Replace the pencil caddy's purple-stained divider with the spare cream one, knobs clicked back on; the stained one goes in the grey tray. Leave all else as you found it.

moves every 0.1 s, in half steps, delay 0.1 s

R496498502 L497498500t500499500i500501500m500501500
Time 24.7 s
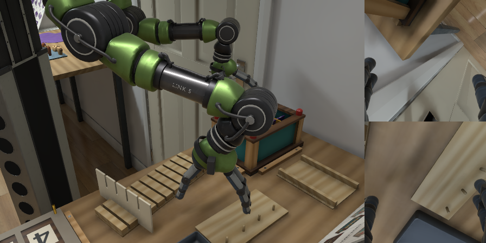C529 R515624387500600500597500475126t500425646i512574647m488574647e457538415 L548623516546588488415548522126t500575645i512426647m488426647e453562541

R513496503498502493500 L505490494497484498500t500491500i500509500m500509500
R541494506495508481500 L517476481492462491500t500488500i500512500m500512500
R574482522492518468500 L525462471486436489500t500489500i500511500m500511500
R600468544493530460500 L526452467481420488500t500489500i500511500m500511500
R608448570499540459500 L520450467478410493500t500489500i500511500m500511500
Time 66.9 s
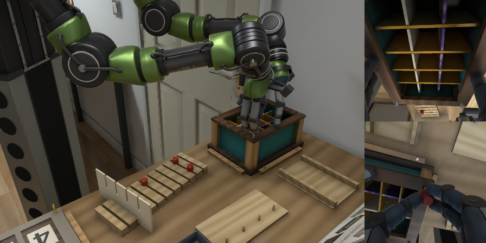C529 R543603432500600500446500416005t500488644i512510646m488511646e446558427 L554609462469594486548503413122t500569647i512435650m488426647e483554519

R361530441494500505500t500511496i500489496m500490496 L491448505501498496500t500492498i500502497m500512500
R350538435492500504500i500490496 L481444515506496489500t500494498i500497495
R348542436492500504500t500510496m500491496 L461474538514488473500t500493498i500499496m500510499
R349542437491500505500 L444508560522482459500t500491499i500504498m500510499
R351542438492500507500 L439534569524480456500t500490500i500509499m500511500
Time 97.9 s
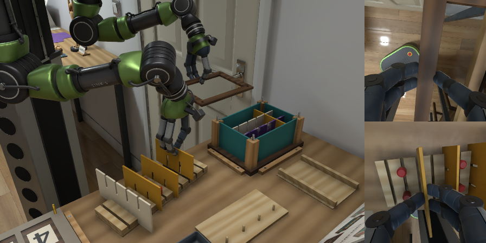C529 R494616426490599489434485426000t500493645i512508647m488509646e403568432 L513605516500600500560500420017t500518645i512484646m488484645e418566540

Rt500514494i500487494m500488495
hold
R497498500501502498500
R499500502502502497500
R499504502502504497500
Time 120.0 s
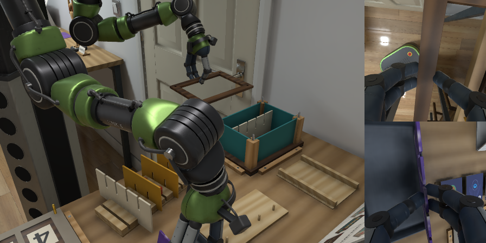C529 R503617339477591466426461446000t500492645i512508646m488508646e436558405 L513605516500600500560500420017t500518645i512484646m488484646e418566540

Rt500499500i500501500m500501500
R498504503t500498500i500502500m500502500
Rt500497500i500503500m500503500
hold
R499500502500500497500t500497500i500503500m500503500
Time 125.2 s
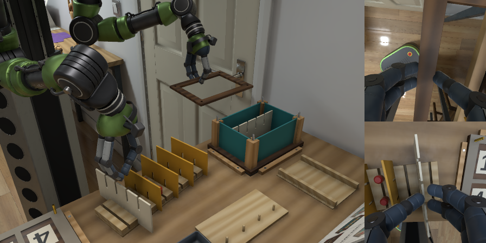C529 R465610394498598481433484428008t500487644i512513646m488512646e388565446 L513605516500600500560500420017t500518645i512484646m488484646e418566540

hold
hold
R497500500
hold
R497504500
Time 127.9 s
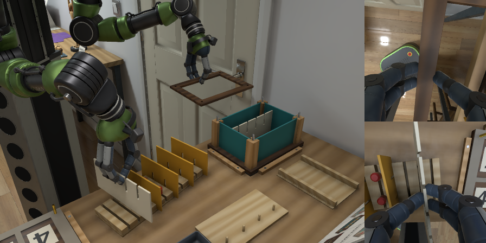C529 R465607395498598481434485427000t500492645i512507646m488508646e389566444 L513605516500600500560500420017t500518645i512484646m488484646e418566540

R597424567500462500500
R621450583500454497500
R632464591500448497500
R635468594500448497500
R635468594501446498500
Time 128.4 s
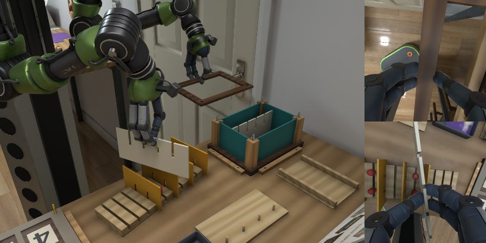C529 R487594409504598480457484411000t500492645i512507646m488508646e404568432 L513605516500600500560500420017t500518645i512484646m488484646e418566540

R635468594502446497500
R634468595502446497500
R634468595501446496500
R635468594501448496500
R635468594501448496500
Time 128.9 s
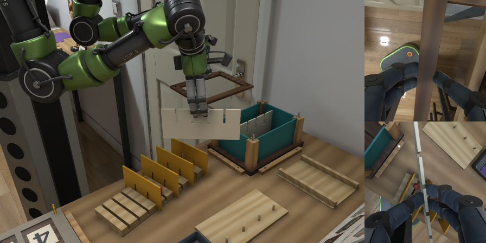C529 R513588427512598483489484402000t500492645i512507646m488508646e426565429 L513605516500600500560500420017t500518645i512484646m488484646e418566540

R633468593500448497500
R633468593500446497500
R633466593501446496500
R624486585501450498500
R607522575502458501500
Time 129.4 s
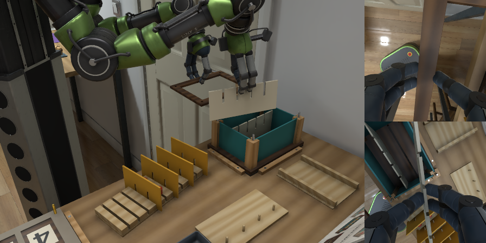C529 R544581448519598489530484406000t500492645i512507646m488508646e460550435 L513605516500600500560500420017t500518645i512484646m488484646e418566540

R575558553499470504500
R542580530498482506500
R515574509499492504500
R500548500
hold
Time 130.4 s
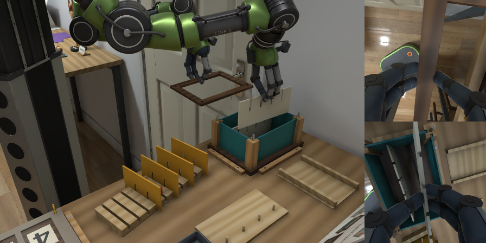C529 R557595457517598492546485413000t500492645i512507646m488508646e470542438 L513605516500600500560500420017t500518645i512484646m488484646e418566540

R499518494503502502500t500514494m500488494
R499534494503496502500
R498550496502490501500
R498568499502482501500
R497578500500478500500
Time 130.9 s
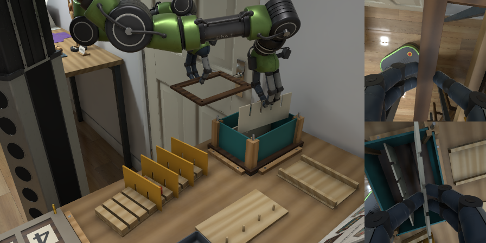C529 R558601457516599494549487414000t500492645i512507646m488507646e471540438 L513605516500600500560500420017t500518645i512484646m488484646e418566540

R496578499500482500500
R496568499500488500500
R496544499
R496522499
hold
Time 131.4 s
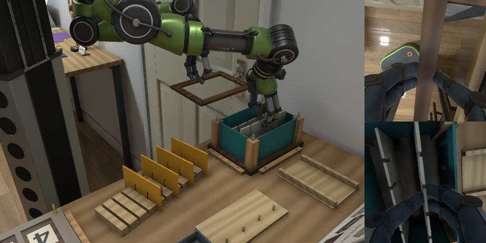C529 R558615457516599495557487419000t500492645i512507646m488507646e475536438 L513605516500600500560500420017t500518645i512484646m488484646e418566540

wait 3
Li500518492m500517493
R497498498
hold
hold
R496498499501498498500
R496500499503496500500
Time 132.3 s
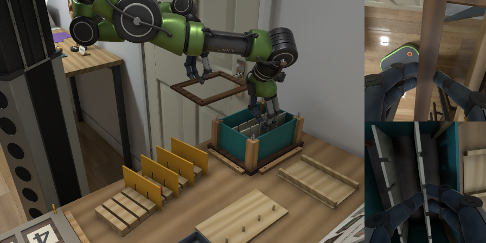C529 R557616457516599495557487419000t500492645i512507646m488507646e475536438 L513605516500600500560500420017t500518645i512484646m488484646e418566540

R494502498
R496504499
R496506499
R497510500
R496512499
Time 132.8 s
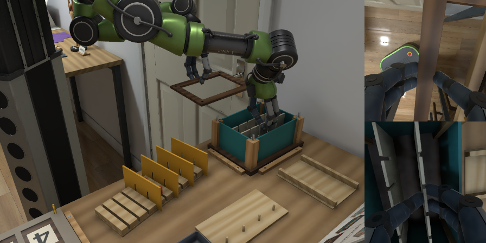C529 R557617457516599497559488420000t500492645i512507646m488507646e476535438 L513605516500600500560500420017t500518645i512484646m488484646e418566540

R496512499
R494510498
hold
hold
hold
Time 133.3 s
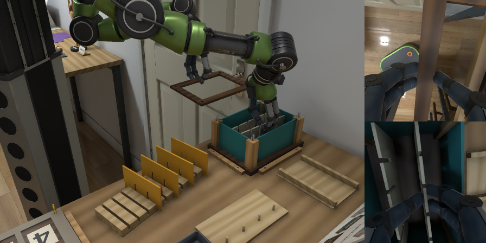C529 R558618457516599497559488420000t500492645i512507647m488508646e477534438 L513605516500600500560500420017t500518645i512484646m488484646e418566540

hold
R494500495
R492492497
R492486497
R492482497
R494484498
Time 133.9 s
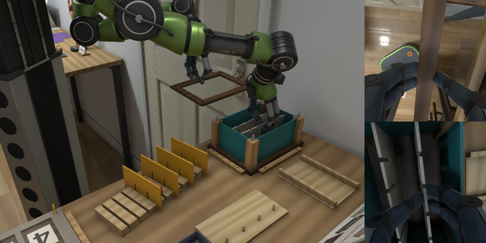C529 R557617457516599497559488420000t500492645i512507647m488508646e475536438 L513605516500600500560500420017t500518645i512484646m488484646e418566540

hold
hold
hold
hold
R500498500
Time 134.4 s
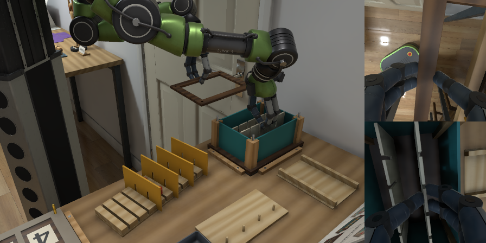C529 R557616457516599497559488420000t500492645i512507647m488508646e475536438 L513605516500600500560500420017t500518645i512484646m488484646e418566540

R499500502
hold
R497502500
R497506500
R497510500
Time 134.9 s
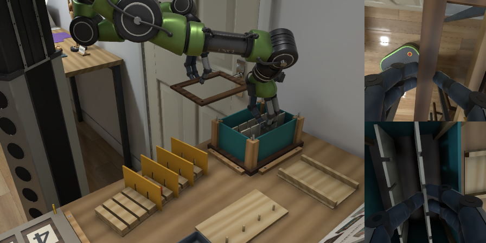C529 R557616457516599497559488420000t500492645i512507647m488508646e476535438 L513605516500600500560500420017t500518645i512484646m488484646e418566540

R496514499
R497512498
hold
R494506498
hold
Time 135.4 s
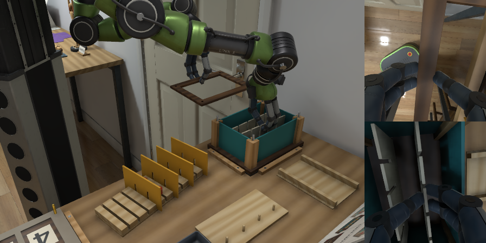C529 R558618457516599497559488420000t500492645i512507647m488508646e477534438 L513605516500600500560500420017t500518645i512484646m488484646e418566540

hold
hold
hold
R497500498t500507497i500493497m500494497
Rt500499500i500499500m500499500
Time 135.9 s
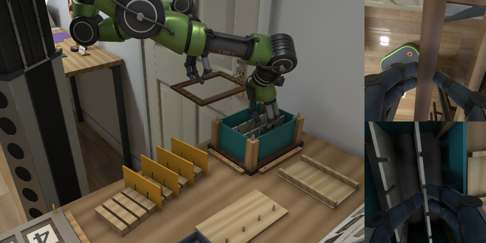C529 R557619457516599497559488420000t500492645i512507647m488508646e477534438 L513605516500600500560500420017t500518645i512484646m488484646e418566540

Rt500498500i500502500m500501500
Rt500497500i500503500m500503500
hold
hold
Ri500502500
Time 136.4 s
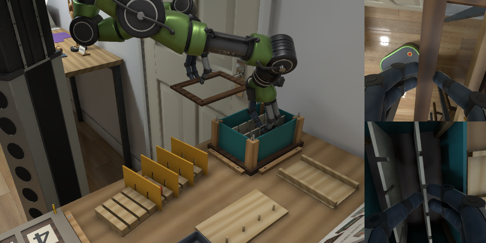C529 R558620457516599497559488420005t500488645i512511647m488511646e477533438 L513605516500600500560500420017t500518645i512484646m488484646e418566540

Rt500499500
hold
Rm500501500
hold
R498498499499504502500
R498498499500514500500
R497498500500524500500
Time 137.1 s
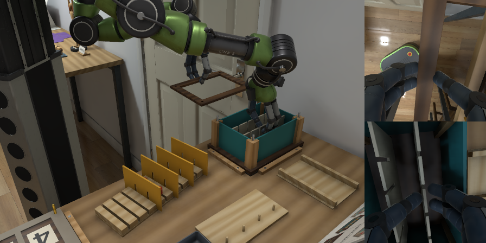C529 R557620457516599497558488420007t500487645i512512647m488512646e478533438 L513605516500600500560500420017t500518645i512484646m488484646e418566540

R496498499500524500500
R496496499t500497501i500502500m500502501
R497484498
R496468499t500498500
R492442497500502500500m500501500
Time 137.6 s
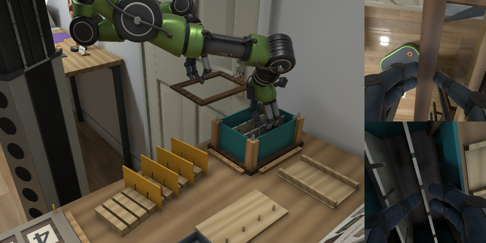C529 R558618457515599495548488413011t500485646i512513647m488513647e475536438 L513605516500600500560500420017t500518645i512484646m488484646e418566540

R482422494500510500500
R451430482500532503500
R412454470501556506500
R385478459502574507500 Lt500477489i500517493
R373488455501580508500
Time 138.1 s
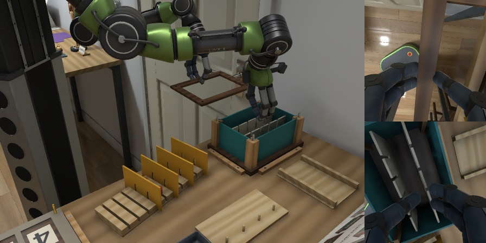C529 R549607454512599492530489405011t500485645i512514647m488514647e458551435 L513605516500600500560500420017t500518645i512484646m488484646e418566540

R371492454501584508500
R373494455501584508500
R375496456500584507500
R375498456500584507500
R376506458500582507500
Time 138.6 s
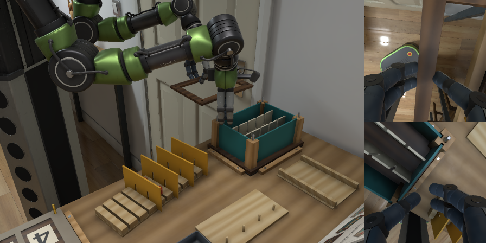C529 R526605445502599489478490403011t500485645i512514647m488514647e436563433 L513605516500600500560500420017t500518645i512484646m488484646e418566540

R383516458501576508500
R412538467501558506500
R443552479499536504500
R472546491499518502500
hold
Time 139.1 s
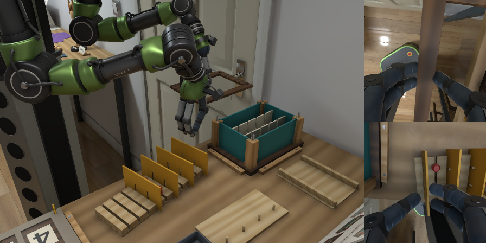C529 R504611437492599491435488425011t500485645i512514647m488514647e411568432 L513605516500600500560500420017t500518645i512484646m488484646e418566540

hold
hold
hold
hold
R514482505500488500500
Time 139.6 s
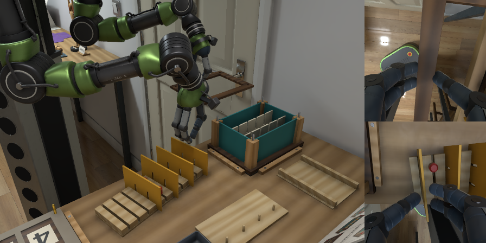C529 R503613437492599491433488426011t500485645i512514647m488514647e411568432 L513605516500600500560500420017t500518645i512484646m488484646e418566540

R535468514498474499500
R567464524498450496500
R590472534498432496500
R605480538498422493500
R609482541498418493500
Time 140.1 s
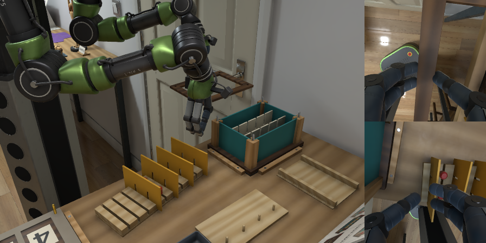C529 R512609440496599488452488413011t500485645i512514647m488514647e421566432 L513605516500600500560500420017t500518645i512484646m488484646e418566540

R609482541499416492500
R611482543499414492500
R611482540498416493500
R611484540498416493500
R611490540498416493500
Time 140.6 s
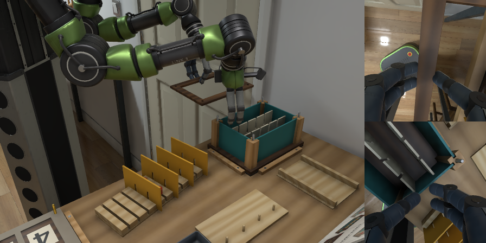C529 R536606449508599488509487401011t500485645i512514647m488514647e447558434 L513605516500600500560500420017t500518645i512484646m488484646e418566540

R606502536499420494500
R581524529499438494500
R549544518501460496500
R518542509500480497500
hold
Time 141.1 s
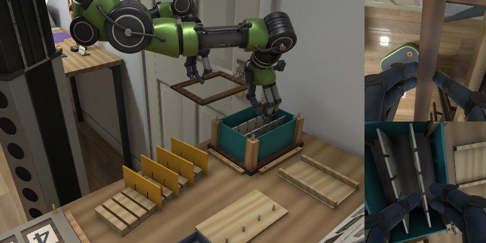C529 R557610456517598493557485419011t500485645i512514647m488514647e472539438 L513605516500600500560500420017t500518645i512484646m488484646e418566540

hold
hold
hold
hold
R500510500
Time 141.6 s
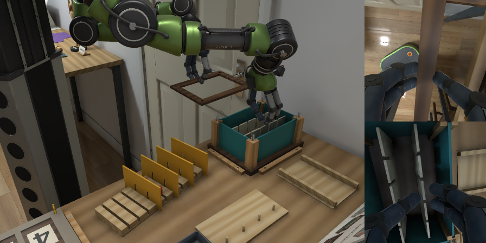C529 R557612456517598493558484420011t500485645i512514647m488514647e473538438 L513605516500600500560500420017t500518645i512484646m488484646e418566540

R500520500503498500500
R497528500
R496528499
R496524499
R496522499t500504500i500495500m500496500
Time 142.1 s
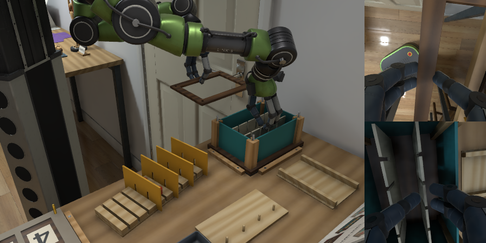C529 R558617456517598494559485421011t500485645i512514647m488514647e475536438 L513605516500600500560500420017t500518645i512484646m488484646e418566540

R497516500m500495500
R497510500t500504500i500494500m500495500
Rt500505500i500494500m500494500
Ri500494500m500495500
Rt500502499i500497499m500498499
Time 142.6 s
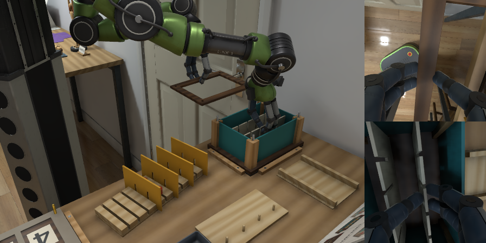C529 R558619456518598494559485421001t500490646i512508648m488508647e476535438 L513605516500600500560500420017t500518645i512484646m488484646e418566540

Rt500508496i500493496m500494497
Rt500514493i500489494m500490495
Rt500515492i500488493m500489494
Rt500515493i500487494m500488495
R494498501
R493498502
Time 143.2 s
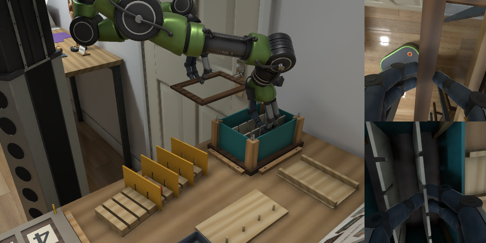C529 R558619457517598494559485421000t500491644i512507646m488507646e476535438 L513605516500600500560500420017t500518645i512484646m488484646e418566540

R493498502
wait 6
R496498499
hold
hold
Rt500507497i500493497m500494497
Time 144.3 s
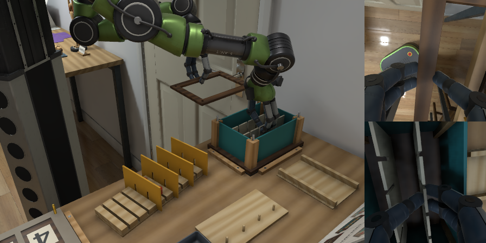C529 R557619457518598494559485421000t500491645i512507646m488507646e475536439 L513605516500600500560500420017t500518645i512484646m488484646e418566540

R497500498t500501500i500499500m500499500
Rt500499500i500502500m500502500
Rt500497500i500503500m500503500
hold
hold
Ri500502500m500502500
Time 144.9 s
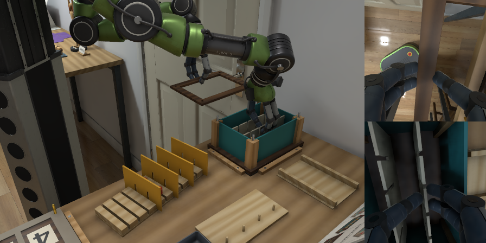C529 R557620457517598494559485421005t500488645i512510647m488510647e476535438 L513605516500600500560500420017t500518645i512484646m488484646e418566540

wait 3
R496498499500496500500t500499501
R496498499500490500500
R496498499500490500500
R497494500t500498500i500502500m500502500
R498482499
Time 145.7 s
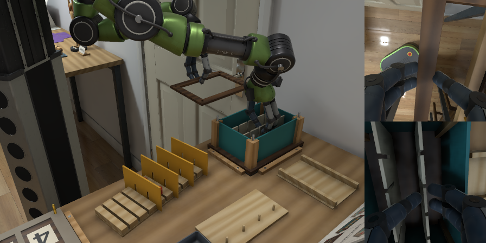C529 R557620457518598495562485423008t500487646i512512647m488512647e476535439 L513605516500600500560500420017t500518645i512484646m488484646e418566540

R498464499i500502500m500502500
R497432498
R490408497500504500500
R464408488500524500500
R433430476500548503500
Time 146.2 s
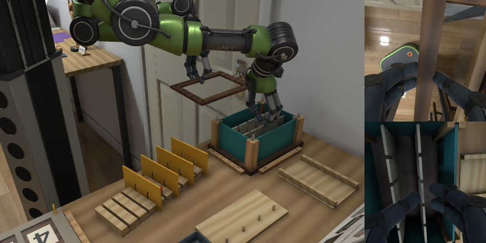C529 R557608457518598495562485423011t500485646i512514647m488514647e471541438 L513605516500600500560500420017t500518645i512484646m488484646e418566540

R403468466502570507500
R388498462504582508500
R381520458504588508500
R381528458502590507500
R382532457502590507500
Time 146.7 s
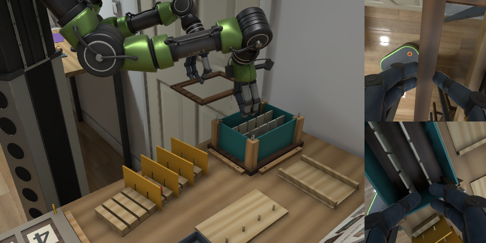C529 R537604449510599489516488402011t500485646i512514647m488514647e446558434 L513605516500600500560500420017t500518645i512484646m488484646e418566540

R382532460502590507500
R383532458504590508500
R385530459504588508500
R394526461502580507500
R409522468501568506500
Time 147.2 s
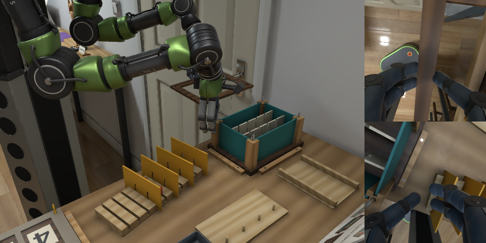C529 R513611441497599489454489412011t500485646i512514647m488514647e419567432 L513605516500600500560500420017t500518645i512484646m488484646e418566540

R439514478500546503500
R467508490
hold
hold
hold
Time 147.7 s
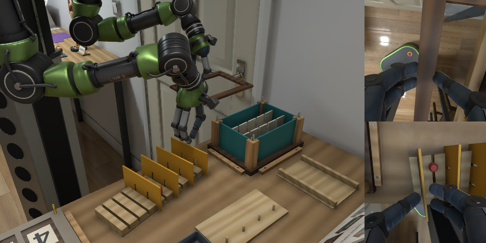C529 R503613437492599491433489426011t500485646i512514647m488514647e410568432 L513605516500600500560500420017t500518645i512484646m488484646e418566540

hold
hold
R496510502499500502500
R494522501
R496528502
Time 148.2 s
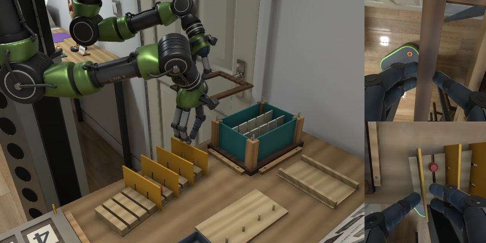C529 R503615437492599491434488426011t500485646i512514647m488514647e410568432 L513605516500600500560500420017t500518645i512484646m488484646e418566540

R497528500
R497526500
R497524500t500504500i500495500m500496500
R497518500t500505500m500495500
Rt500505500i500495500m500495500
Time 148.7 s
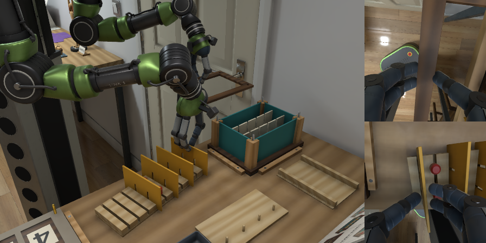C529 R503621437491599491434487426006t500488646i512511647m488511647e410568432 L513605516500600500560500420017t500518645i512484646m488484646e418566540

Rt500505500i500494500m500495500
Rt500505500i500494500m500495500
Rt500503499i500497499m500497499
R498500499t500509495i500493496m500493496
Rt500515492i500489494m500489494
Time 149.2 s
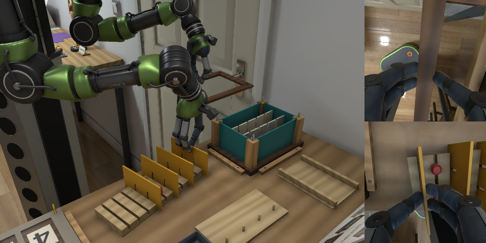C529 R503621437492599491434487426000t500491646i512508647m488508647e410568432 L513605516500600500560500420017t500518645i512484646m488484646e418566540

Rt500516491i500488493m500489494
Rt500515492i500487494m500488495
hold
R499498502t500514493
hold
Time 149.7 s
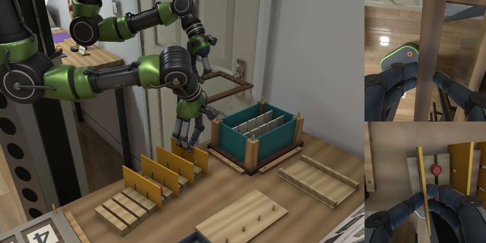C529 R503621437492599491434487426000t500492645i512508646m488508646e410568432 L513605516500600500560500420017t500518645i512484646m488484646e418566540

hold
R500488500
R500476500
R500452500
R499432502
R510404507
